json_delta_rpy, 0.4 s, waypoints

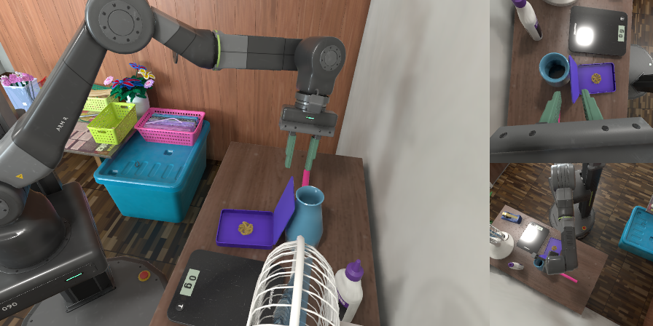R 325 570 205, 21 -29 -93, -60 -79 12, 34. Camera 706 193 639, -65 41 -64, 53 85 -1

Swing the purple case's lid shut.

{"arm": {"position": {"x": 0.9, "y": 8.9, "z": -16.0}, "rotation": {"roll": -1.4, "pitch": 11.8, "yaw": -1.9}}}
